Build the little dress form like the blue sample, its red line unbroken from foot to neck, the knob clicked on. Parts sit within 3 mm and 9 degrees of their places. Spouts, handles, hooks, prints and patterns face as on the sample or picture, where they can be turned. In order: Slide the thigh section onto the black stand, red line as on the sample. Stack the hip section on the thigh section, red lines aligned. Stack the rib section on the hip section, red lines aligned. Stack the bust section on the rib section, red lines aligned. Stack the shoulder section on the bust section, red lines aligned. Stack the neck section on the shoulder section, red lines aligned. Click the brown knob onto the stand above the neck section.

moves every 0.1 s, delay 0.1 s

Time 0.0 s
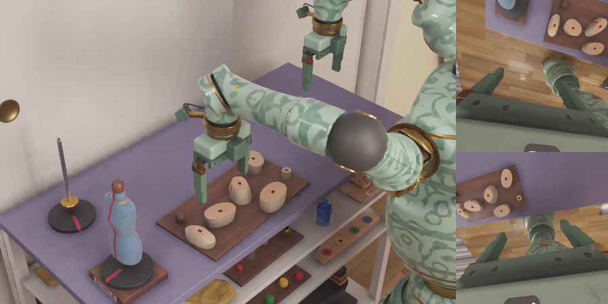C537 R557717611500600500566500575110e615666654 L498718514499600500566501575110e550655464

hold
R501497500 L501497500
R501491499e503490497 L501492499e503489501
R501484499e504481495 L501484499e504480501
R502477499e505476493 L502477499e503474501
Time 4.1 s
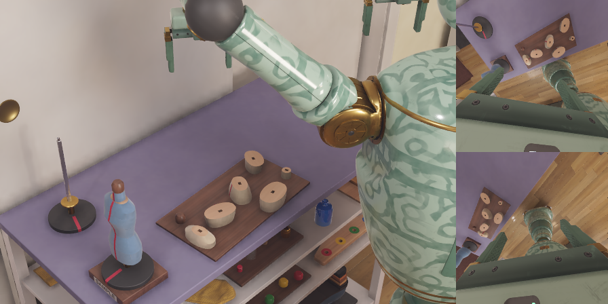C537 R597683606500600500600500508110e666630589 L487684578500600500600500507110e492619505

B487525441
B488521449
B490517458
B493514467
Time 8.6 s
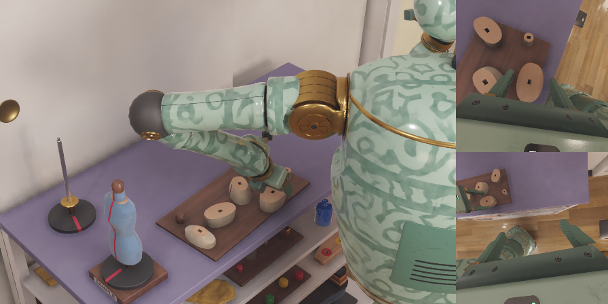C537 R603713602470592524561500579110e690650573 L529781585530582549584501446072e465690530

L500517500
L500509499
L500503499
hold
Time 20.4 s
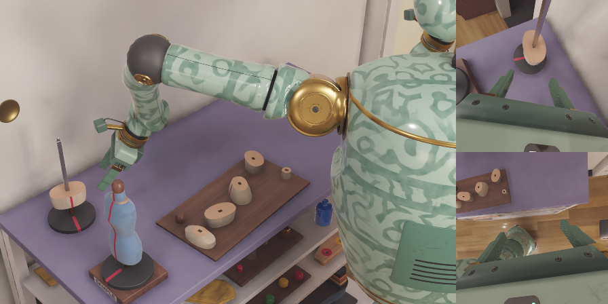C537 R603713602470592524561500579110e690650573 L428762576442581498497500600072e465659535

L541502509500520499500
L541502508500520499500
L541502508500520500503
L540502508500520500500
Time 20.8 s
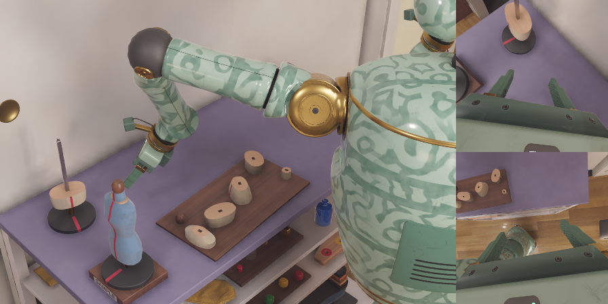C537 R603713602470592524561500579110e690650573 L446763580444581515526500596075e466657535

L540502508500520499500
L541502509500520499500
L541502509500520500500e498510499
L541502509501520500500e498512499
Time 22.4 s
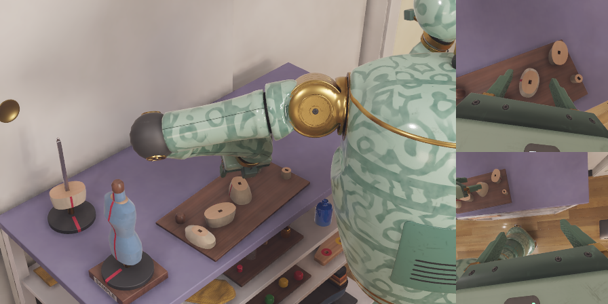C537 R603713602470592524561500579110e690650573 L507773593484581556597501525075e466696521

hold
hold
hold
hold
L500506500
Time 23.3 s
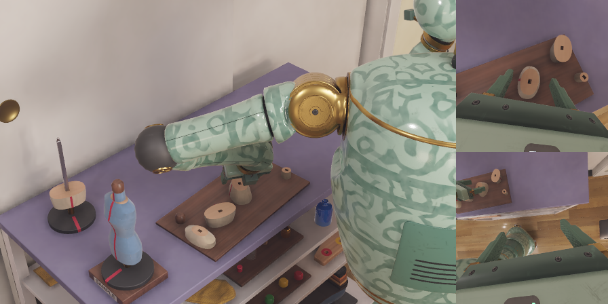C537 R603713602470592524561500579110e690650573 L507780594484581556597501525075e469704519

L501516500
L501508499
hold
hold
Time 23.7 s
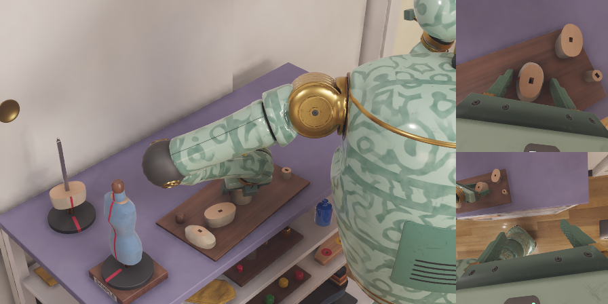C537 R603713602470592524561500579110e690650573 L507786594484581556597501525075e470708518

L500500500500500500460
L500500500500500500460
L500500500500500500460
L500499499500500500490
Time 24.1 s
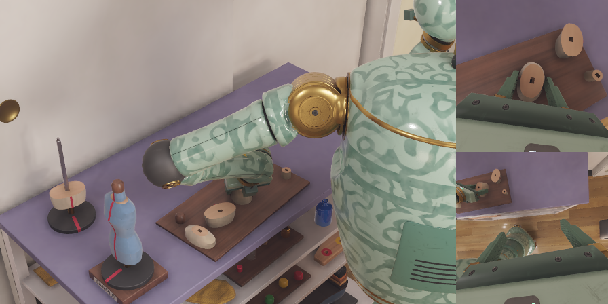C537 R603713602470592524561500579110e690650573 L507786593484581556597501525052e470708518

L500499499500500500490
L500499500500500500490
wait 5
L500494500500500500508
L499486500
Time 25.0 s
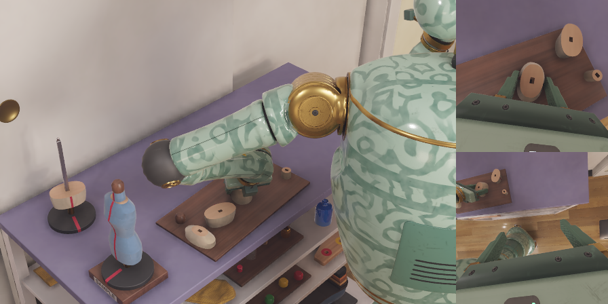C537 R603713602470592524561500579110e690650573 L507786594484582556597501525052e470707518

L498472499500499500500
L494462498500497500500
L484460497500493500500
L473464495500487500500
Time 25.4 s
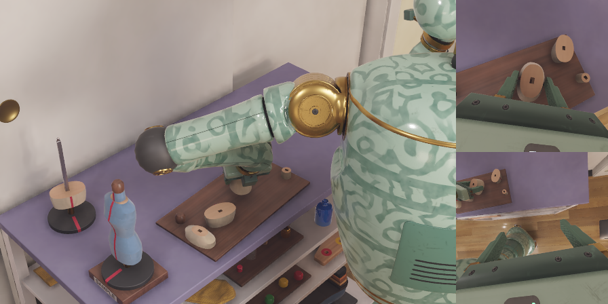C537 R603713602470592524561500579110e690650573 L504772593482581555595501530053e465693521

L465470493499483500500
Re500501500 L462475492499481500500e502425538
L461476492499481500500e510433531
L460476492500480500500e512442519
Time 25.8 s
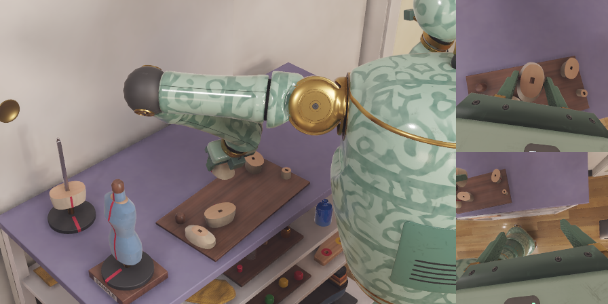C537 R603713602470592524561500579110e690651573 L491762590471582550587500550053e465663535

L459476491500480501500e513450511
L459476491500480501500
L460476492500480500500
L460476492500480500500
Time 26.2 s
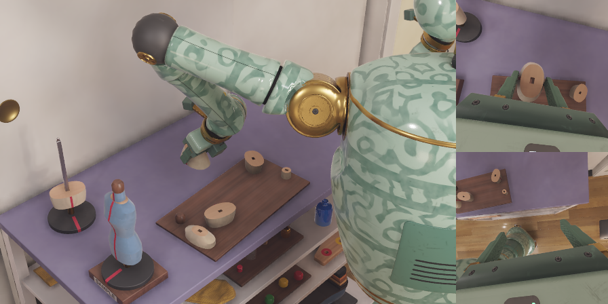C537 R603713602470592524561500579110e690651573 L475751587458582540569500572053e470644537

L460477491499481501500
L461477491499481501500
L461477492500480500500e517472503
L461476492500480500500e518475504
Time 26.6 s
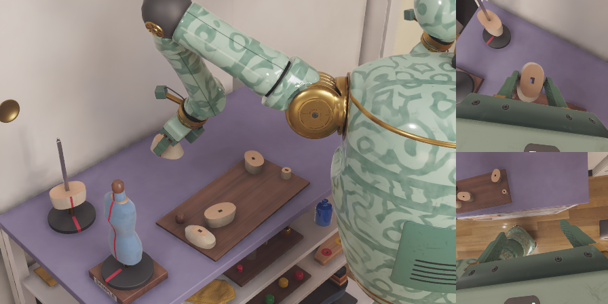C537 R603713602470592524561500579110e690651573 L458742583449582527547500588053e476632537

L461476492500481501500e512482498
L462476491500481501500e509486496
L462476491500481500500e511487502
L462477492500481500500e507491501
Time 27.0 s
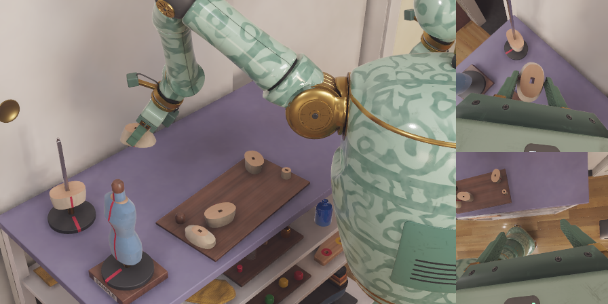C537 R603713602470592524561500579110e690651573 L442732579444582512520500598053e481624536

L462477492500481501500e500498496
L462479491500481501500e497502497
L462483490500481500500
L463487491500481500500
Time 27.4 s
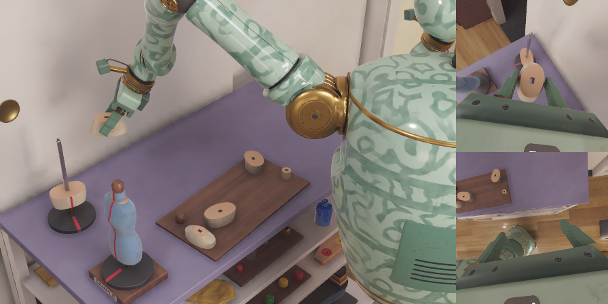C537 R603713602470592524561500579110e690651573 L424722575443582494489499599053e481625535

L463491491500481500500
L463495492500481501500
L465500492500483501500
L470503493500485501500
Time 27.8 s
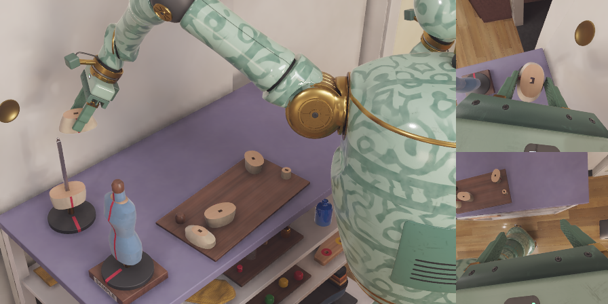C537 R603713602470592524561500579110e690651573 L411720572446582481465499594053e476633538

L480506495500490501500
L489508497500494501500
L496506499
hold
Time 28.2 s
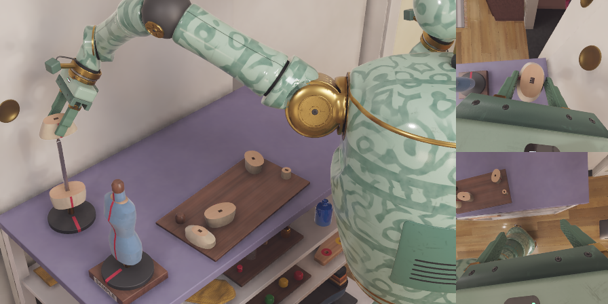C537 R603713602470592524561500579110e690651573 L403723570449582473453499588053e473640540

hold
hold
L500502500500500500490
L499506500
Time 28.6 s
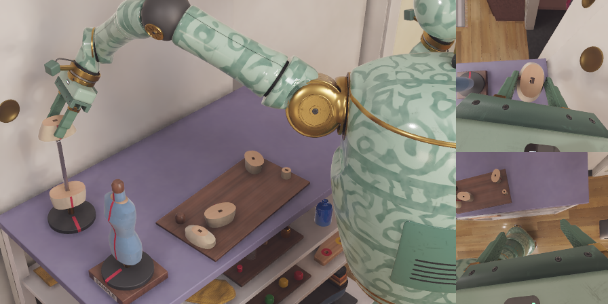C537 R603713602470592524561500579110e690651573 L403723570449582474453499588053e473640540

L500508500
L500508500
L501508500
L500507499
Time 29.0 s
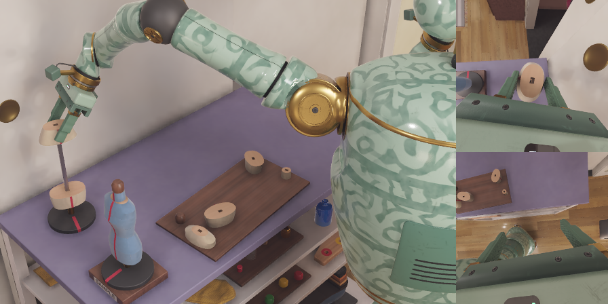C537 R603713602470592524561500579110e690651573 L403727570449582473453499588052e472642541

L500507499
L500506500
L501504500
hold
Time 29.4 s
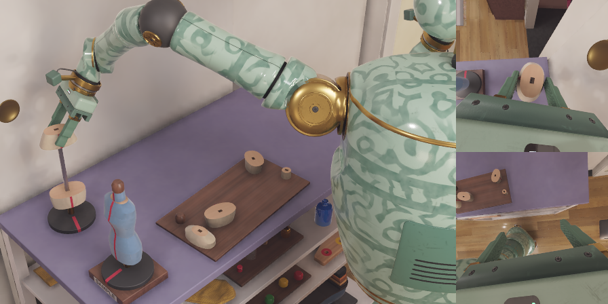C537 R603713602470592524561500579110e690651573 L403730571449582474453499588052e471644541

hold
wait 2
Le495505491
Le491509484
Le490512483
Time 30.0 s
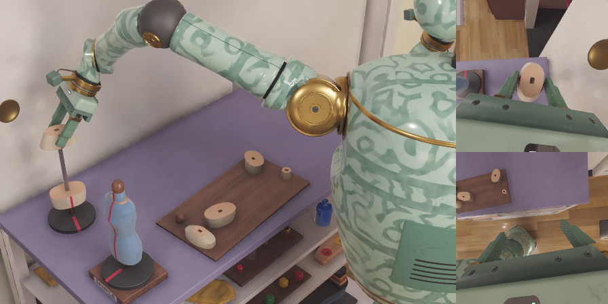C537 R603713602470592524561500579110e690651573 L403730570449582473453499588052e470646538

L501501500e491513485
L501506500e493513490
L501513500e494515496
L501523500
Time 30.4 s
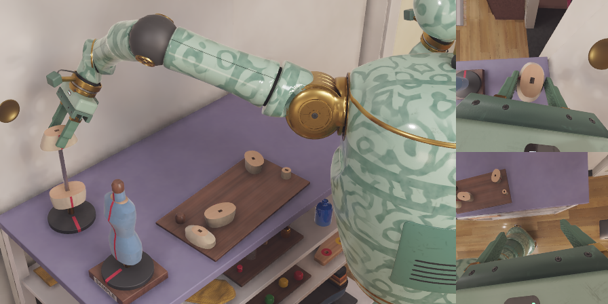C537 R603713602470592524561500579110e690651573 L403731570449582473453499588052e467651534

L501532501
L502537501
L502539501
L502539502
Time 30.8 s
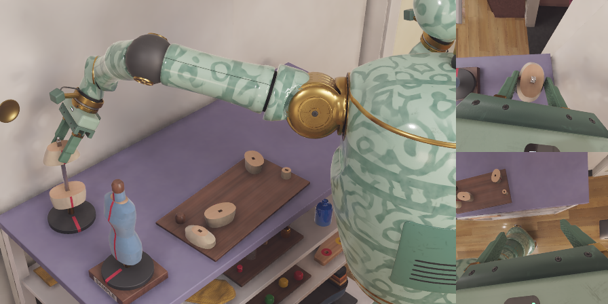C537 R603713602470592524561499579110e690651573 L402747571449582473452500588052e464665533

L502538502e498566481
L502536501e504562485
L502532502501501500500e507548496
L502524502
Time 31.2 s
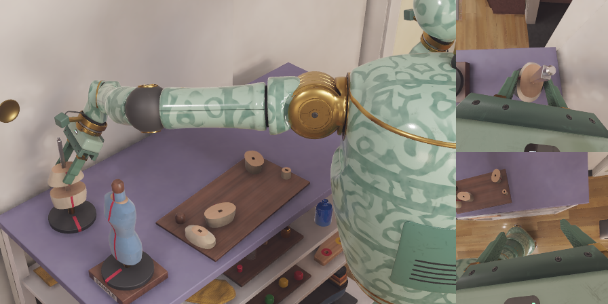C537 R603713602470592524561499579110e690651573 L403760570449581472452500588052e465690527

L502514502
hold
hold
hold
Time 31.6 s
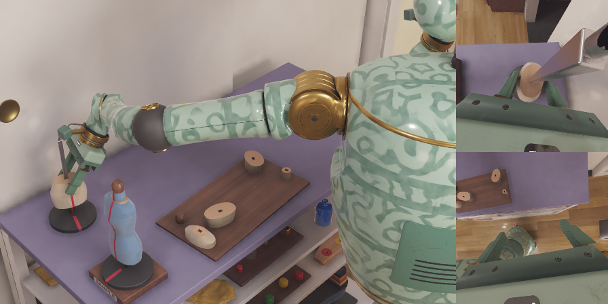C537 R603713602470592524561500579110e690651573 L403765570449581473452499588052e466694528

L502502501501500499524
hold
hold
hold
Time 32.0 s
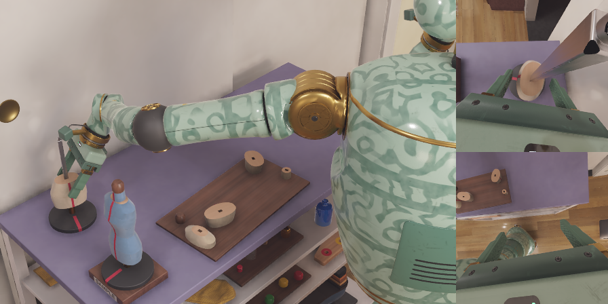C537 R603713602470592524561500579110e690651573 L403766571449582474453499588076e466694528

hold
L500499500
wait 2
L501499500
L505495502
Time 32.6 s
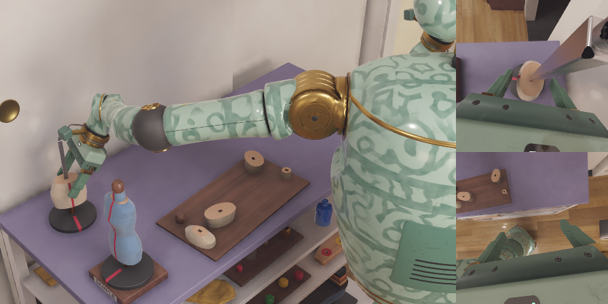C537 R603713602470592524561500579110e690651573 L403766571449582474452499588076e466694528

L510490505
L520481510
L530475515501502499500
L538479518502507496500
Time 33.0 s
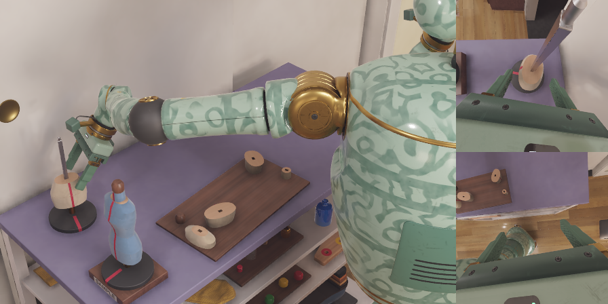C537 R603713602470592524561500579110e690651573 L411759576449582475454498589076e464685527

Re500500499 L542487518502511492500e499438517
L542496516503514489500e503450517
L537500513503515488497
L536503512503517488500
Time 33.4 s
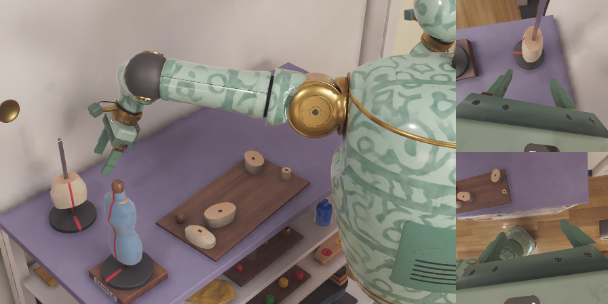C537 R603713602470592524561500579110e690650573 L429756584457590489475499597073e464665533

L536504513503517488500
L536504515502517488500
L536504515501517488500
L536504514500517488500
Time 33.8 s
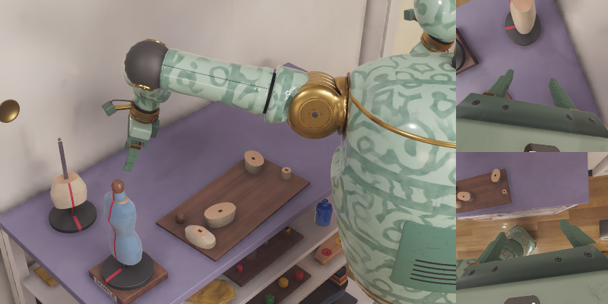C537 R603713602470592524561500579110e690650573 L444758590472596501500499600073e464662532

L537504513500517488500
L536504513499517489500
L536503514498517489500
L536503514497516489500
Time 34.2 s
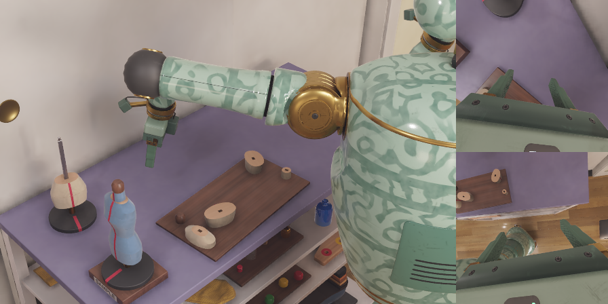C537 R603713602470592524561500579110e690650573 L458760595486599503522500598073e463669531

L536504513497516489497
L536504512497517489500
L536503513496517489500
L536503514495517490500
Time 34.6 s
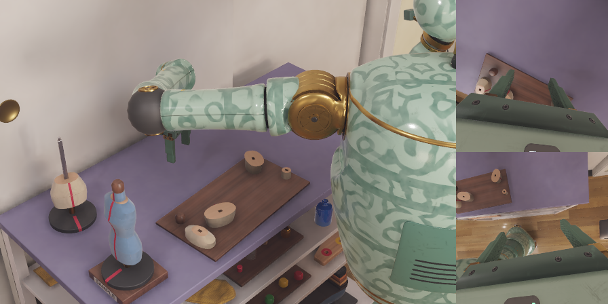C537 R603713602470592524561499579110e690650573 L474761601505600499547499588070e465690530

L537504513494517491500
L536504512494517491500
L535503512493517491500
L535503512493517492500
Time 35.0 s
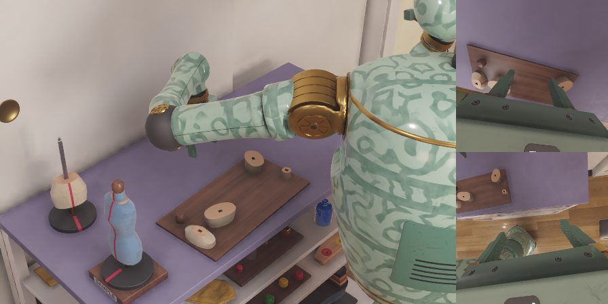C537 R603713602470592524561499579110e690650573 L488763606515598488565499576070e473703541

L536503512492516493497
L536503512491516493500
L535502512491517493500
L534503511491517494500
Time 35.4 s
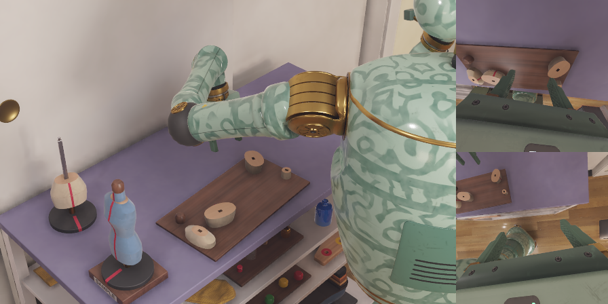C537 R603713602470592524561499579110e690650573 L503765611521594472582499558067e483709555

L534504511491517495500
L532509511492516496500
L528514510493513497500
L518517505495508498500
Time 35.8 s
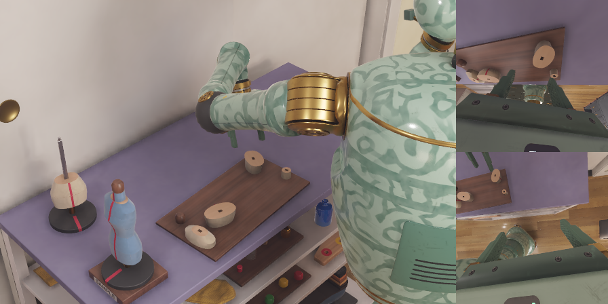C537 R603713602470592524561499579110e690650573 L516769616519588456593499538067e498711569

L508515502498504499500
L501510500
hold
hold
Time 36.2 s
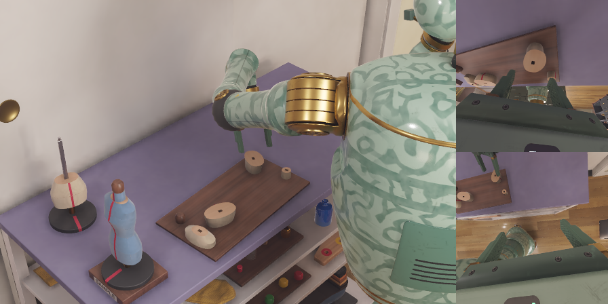C537 R603713602470592524561500579110e690650573 L518773617518587453594499534067e503712572

hold
L500505500
L499512501500500501500e510507502
L500520501e515509503
L500524500e517507504
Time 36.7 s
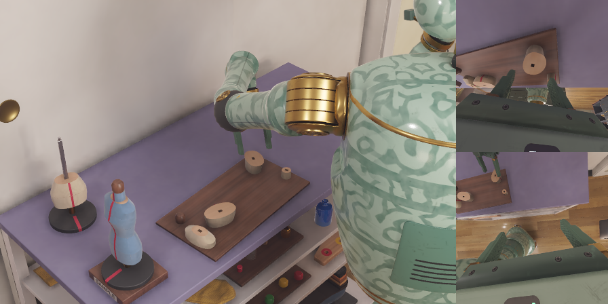C537 R603713602470592524561500579110e690651573 L518776617517587453594500534067e507715572

L500522500e514504504
L500516500
L499508500
L499502500
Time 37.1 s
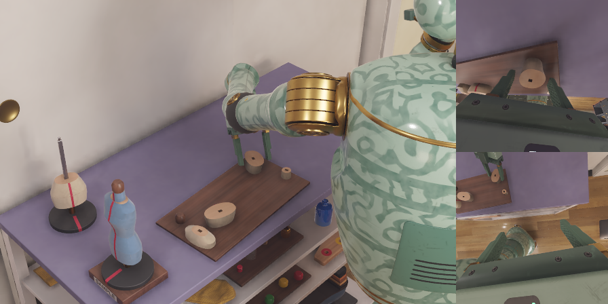C537 R603713602470592524561500579110e690651573 L518785617517586453594500534067e512716574

hold
L500500500500500500460
L500500500500500500460
L501499500500500500460
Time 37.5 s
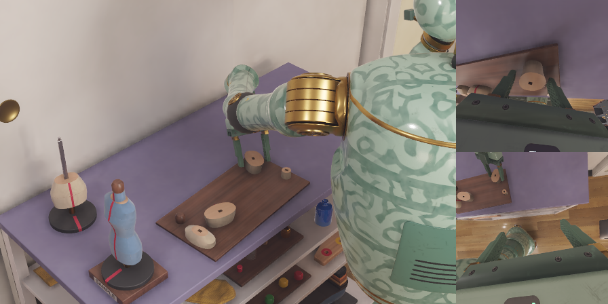C537 R603713602470592524561500579110e690651573 L518785617517587453594500534046e512716574

L500499499500500500490
L500499499500500500490
L500500499500500500490
L500500500
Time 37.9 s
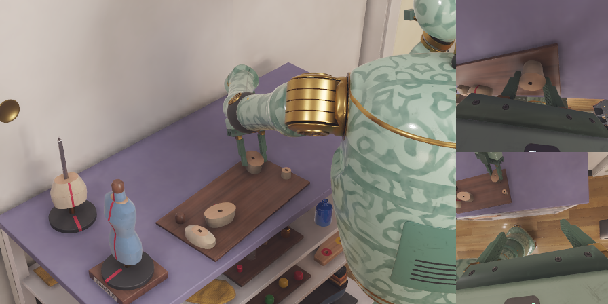C537 R603713602470592524561500579110e690651573 L518785617517587453594500534045e512716574

hold
hold
hold
hold
L500493499500500500508
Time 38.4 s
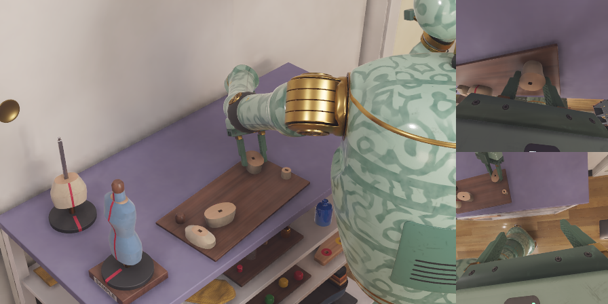C537 R603713602470592524561500579110e690651573 L518785617517587453594500534045e512716574

L500484499
L498470498500501500500
L493460496500503500500
L479458491500507500500e465480491
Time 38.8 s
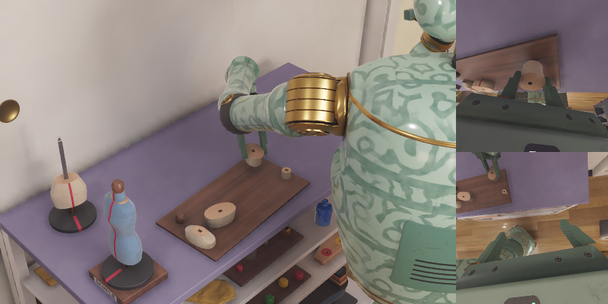C537 R603713602469592524561500579110e690651573 L516774617516587453595500532045e504714571

L465462485499512500500e459470490
L455467480499515499508e458467488
L451471478499517499500e462469484
L450473479499517500500e468472483
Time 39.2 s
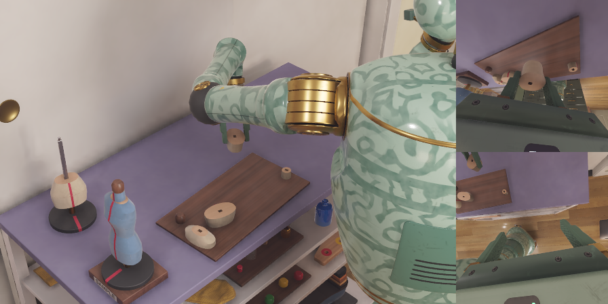C537 R603713602469592524561500579110e690651573 L497759608504587451600500509046e487702565

L450474479499517500500e471472482
L450473479499518500500e473472480
L450473479499518500500e476475478
L451474479499517500500e479478476
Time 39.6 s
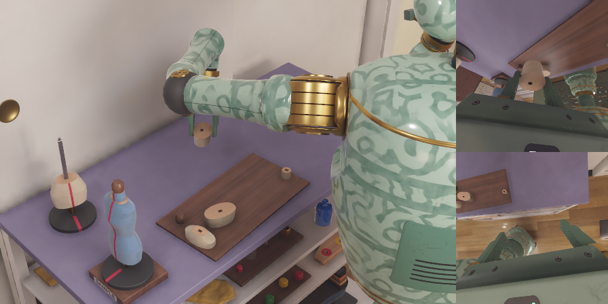C537 R603713602469592524561500579110e690651573 L479749600493587451599500486046e476691556

L451474479500517500500
L451474480500517500500
L451474480500517500500
L451474479500517501500
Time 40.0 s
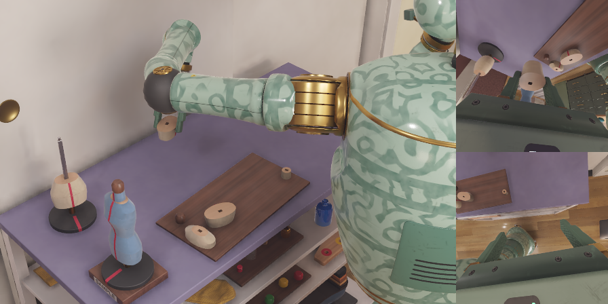C537 R603713602469592524561500579110e690650573 L458738591482587454593500462046e468683545

L451474479500517501500
L452474480499517500500
L452475480500518500500
L451476480500518500500
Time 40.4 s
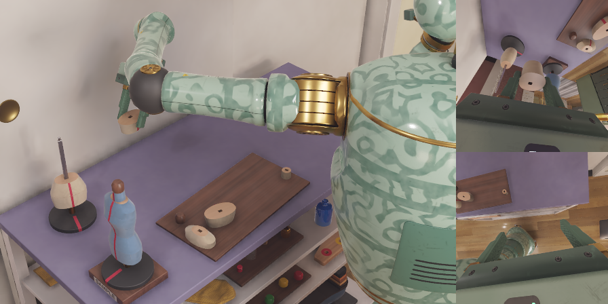C537 R603713602469592524561500579110e690650573 L438727583470587460580500441046e464674533

L450477480500518500500
L449481479500518500500
L449486479500519501500
L452494480500518501500
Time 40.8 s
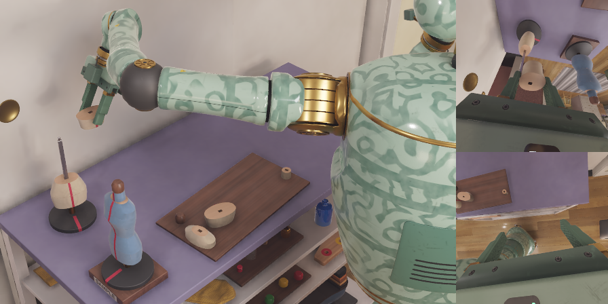C537 R603713602469592524561500579110e690650573 L417720574461587469562500422046e462666523

L457501483500516500500
L471506488501511500500
L485509493501506500500
L495507498500503500500
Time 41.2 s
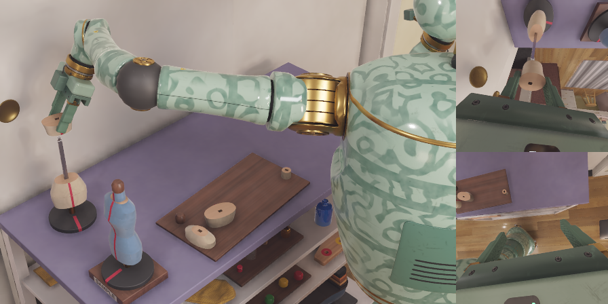C537 R603713602470592524561500579110e690650573 L403722568456587477548501412046e462663518

hold
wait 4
L501500500
hold
L501500499
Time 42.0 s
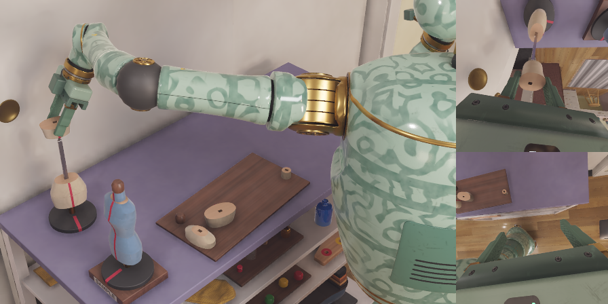C537 R603713602470592524561500579110e690650573 L403722568456587477548500412046e462663519

hold
hold
L500503501500500501490
L501506503
